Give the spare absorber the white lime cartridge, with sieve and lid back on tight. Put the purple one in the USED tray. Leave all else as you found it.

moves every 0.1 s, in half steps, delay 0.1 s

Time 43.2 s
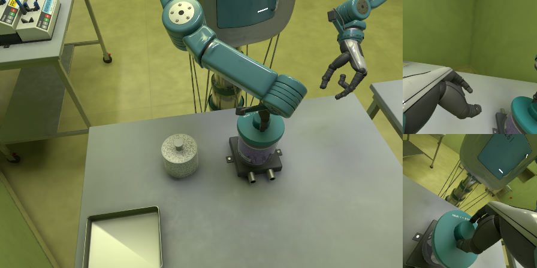C553 R538659381500600500515500599028t513517624i518575626m506545563e488599402 L586647395442571459442500582021t515478624i515428626m506456575e651604485

R498500500500524500500t496500499i503501500
R500500500500542500500t499499500i502502501
R500500502500562500500t501493500i500507501m500499503
R500502500500584500500t504494500i497507500m500499506e404526502
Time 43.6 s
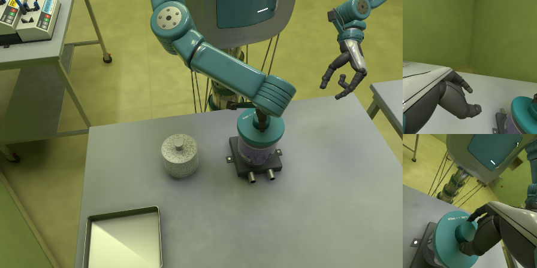C553 R537660381500600500537500593030t509516624i521578626m506545563e482601402 L586647395442571459442500582021t515478624i515428626m506456575e651604485

R500500500500600500500t505496500i496503499m500500506
R498500500500608498500t504500500i496499499m500500506
R500498500500608498500m500500505
R500500500500604498500i498499500
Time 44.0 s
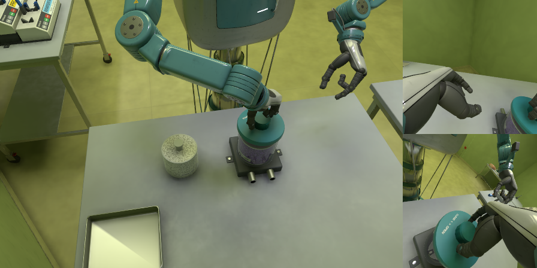C553 R537660381499600499589501545036t514511624i517582625m506544571e461607404 L585647395442571459442500582021t515478624i515428626m506456575e651604485

R502500500500600498500m500500502
R500500502500598498500e456520527
R500500502500600498500m500500501
R502500500500604498500
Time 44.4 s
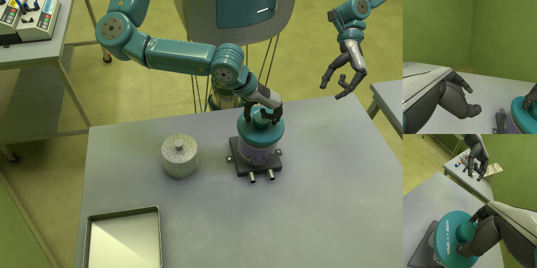C553 R537660381499600500597501475035t514512624i515581626m506544574e447610409 L586647395442571459442500582021t515478624i515428626m506456575e651604485

R502500498500606500500
R502500498500608500500
R500500498498610500500
R498500498498612500500
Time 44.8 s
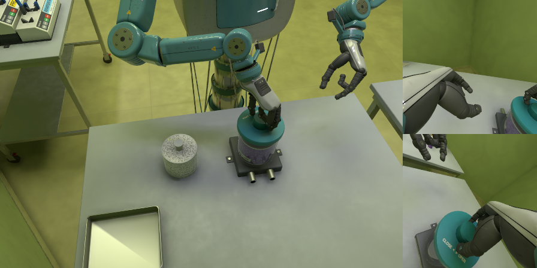C553 R537660381500600500543500410036t514512624i515581626m506544574e455622415 L585647395442571459442500582021t515478624i515428626m506456575e651604485

R498500498500610502500
R500500500500596502500e593522512
R500502502500576502500
R500502502500546504500
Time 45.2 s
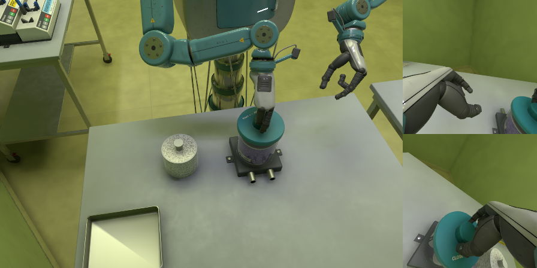C553 R537659380501600500482500402036t514512624i515581626m506544574e469627418 L586647395442571459442500582021t515478624i515428626m506456575e651604485

hold
R500500500500504502500
hold
hold
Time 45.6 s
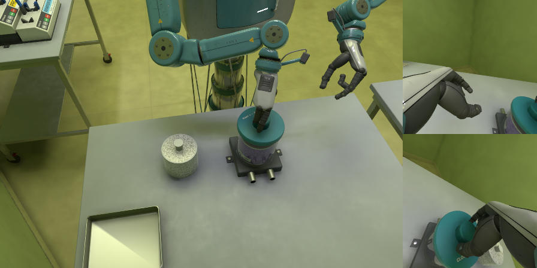C553 R537660381500600500468500405036t514512624i515581626m506544574e475628419 L585647395442571459442500582021t515478624i515428626m506456575e651604485

Rt501505501i500496500
Ri500495500
Rt501505500i500495500
Rt500504500i500495500
Rt500504500i500499500
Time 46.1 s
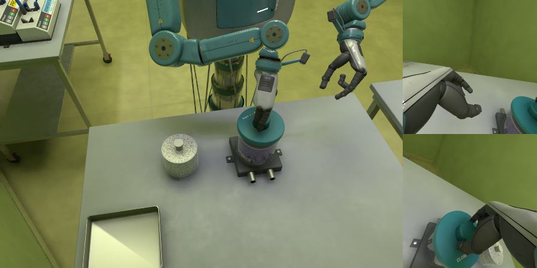C553 R537660381499600500468500405028t515517625i515576626m506544574e475628419 L585647395442571459442500582021t515478624i515428626m506456575e651604485

Ri500496499
Rt501517497i502482496m500500498
Rt503530492i504469491m500500497
R500500500500494500500t503535488i504465488m500500497
R500498500500480500500t503536487i504464487m500500497
R500498500500462500500t503536488m500500497
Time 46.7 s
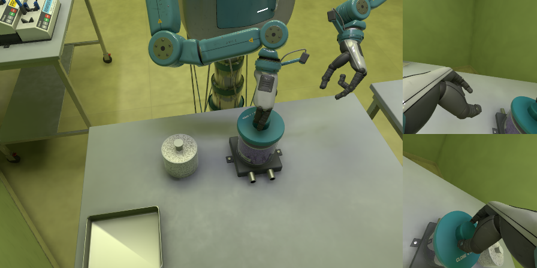C553 R537660381499600500471500404024t516520624i514574625m506544571e475628419 L586647395442571459442500582021t515478624i515428626m506456575e651604485

R500498500500440498500m500500497
R504498498502418498500t507536488m500500497e421478483
R504500500502398500500t512536488m500500497
R504498500502384500500
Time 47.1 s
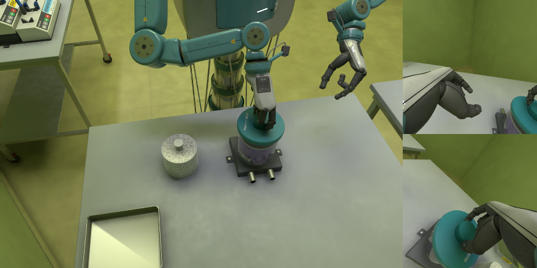C553 R537660380499600500519500402022t508520624i528571625m506544567e463626417 L585647395442571459442500582021t515478624i515428626m506456575e651604485

R504500502502378498500t516536487i493466486m500500497
R504498504502382498500e442436472
R504498504502390498500t515537487i497465486m500501498e467416458
R502498502502398498500t507537487i506466488m500501498e491404449
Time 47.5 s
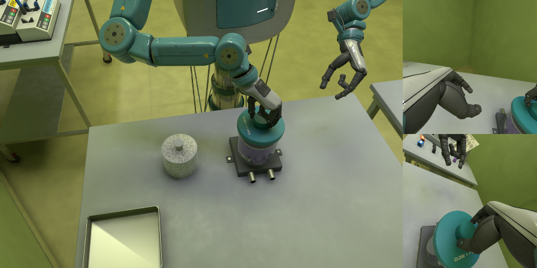C553 R537659380499600500587501450024t520520624i514574625m506544564e447615412 L586647395442571459442500582021t515478624i515428626m506456575e651604485

R502496504502406500500t502536487e513422457
R502496504502412500500
R502496506502410500500t499535488
R500494506502400500500
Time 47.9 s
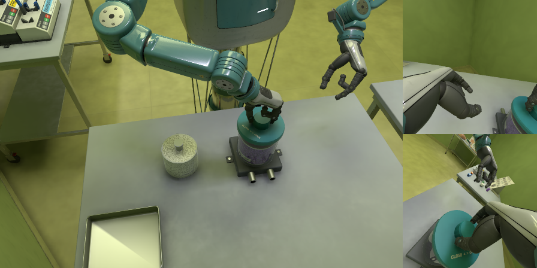C553 R537659380500600500597500523024t523520624i514574625m506545562e451601403 L586647395442571459442500582021t515478624i515428626m506456575e651604485

R500494506502390500500
R500494504500382500500t498535488i506465487
R500494504500380502500e633472488
R498492506502394502500
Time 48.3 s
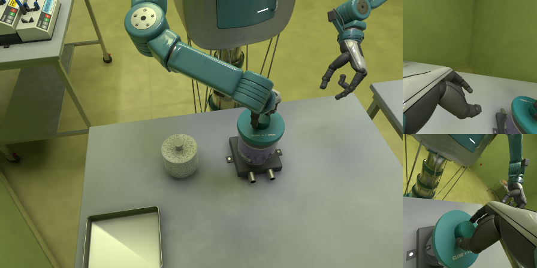C553 R538659380501600500549500587024t517520624i523574626m506545562e474599400 L586647395442571459442500582021t515478624i515428626m506456575e651604485

R496494504500416502500i497464486
R498496502500452502500t508535488i494463485
R500498502500482502500
Rt507536488i503464487
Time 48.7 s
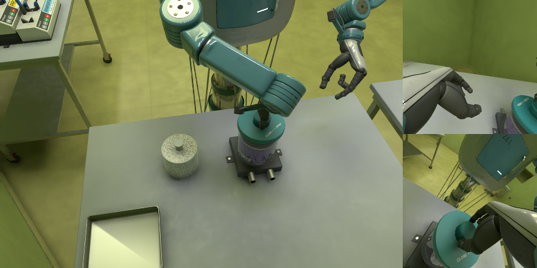C553 R537658381501600501512499599025t517520624i517574626m506545562e487596401 L585647395442571459442500582021t515478624i515428626m506456575e651604485

R500500500
R500500500500500502500
Ri493463485
Rt508536487
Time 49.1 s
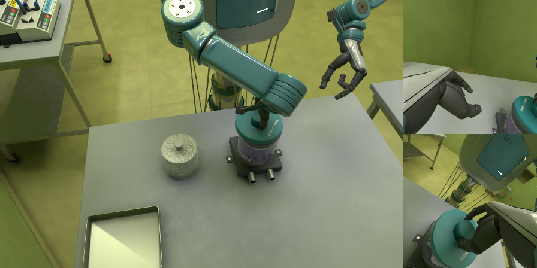C553 R537658381500600500511500599024t515520624i527573626m506545562e488596401 L586647395442571459442500582021t515478624i515428626m506456575e651604485

R500494500t510536487
R500484500i499463486
R498472498500502500500e486480493
R496464494500506500500i503465487
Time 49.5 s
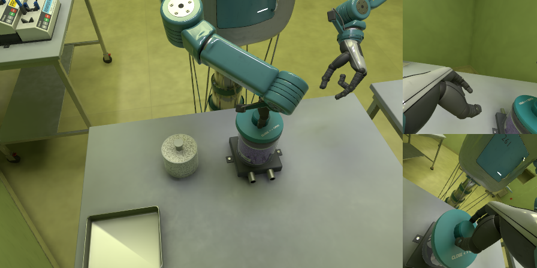C553 R537655381500600500512500599024t525520624i514573625m506545562e487594400 L586647395442571459442500582021t515478624i515428626m506456575e651604485

R487464485500516500500t498536488i506467488
R474470470500530500500t496536488i503465487
R461476453500544500500i497463485 L494500498
R450486441500558500500i502464487 L482500495
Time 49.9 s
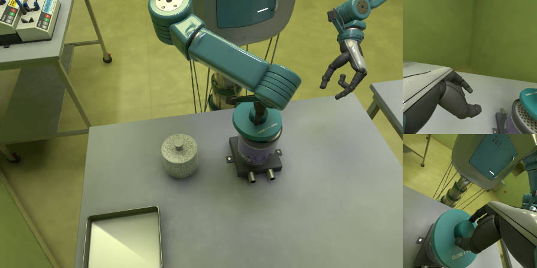C553 R534649376500600500527500596025t522520624i517574626m506545562e482592399 L585647395442571459442500582021t515478624i515428626m506456575e651604485

R446494434500570500500 L465502490
R442502432500580500500 L441504484500498500500
R444508434500586500500e414504504 L417508477500496500500
R444516436500590500500t498536488i506465487e411504510 L398510469500496500500e429548423
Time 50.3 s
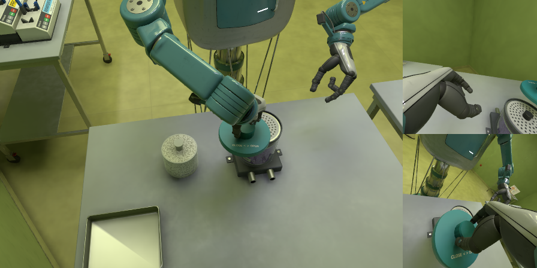C553 R522648362499600500572500569024t523520624i514574625m506545562e468592398 L576648393442571459442500581021t515478624i515428626m506456575e647608480

R448520439498590500500e417508517 L384514467500496500500e413548418
R452526443498590500500t497535488e422510521 L380518464498494500500e399546423
R453530445500590500500t501536488i495464486e430510522 L386526469500494500500e396542437
R455536447500592500500t508536488i493464485e440508522 L400532472500496500500e403536454
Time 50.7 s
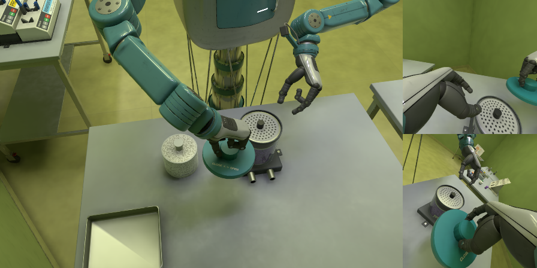C553 R511653349499600500600501510023t512520624i528573626m506545562e450593400 L552652385444571457439500579021t515478624i515428626m506456575e630618463

R457542449498592500500e453504521 L425538479e424528473
R461546453498590500500t512535488e465502516 L457542489498498500500e450522491
R465552458498588500500t506536488i506466488e481502509 L482540495
R470558462498586500500t501537487e498514506 L496532498500500500500
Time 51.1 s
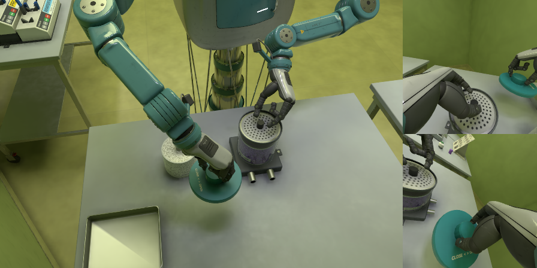C553 R502662339500600501584501446025t522519624i514573625m506545562e440594404 L538660381445571455437500578021t515478624i515428626m506456575e614624457

R474562464498584500500e511540509 L500522500
R476572468500584500500i492464485e529556510 L500512500
R478580473500584502500t509536487i489464484
R483582479498576502500t512536487i492463484 L502500500
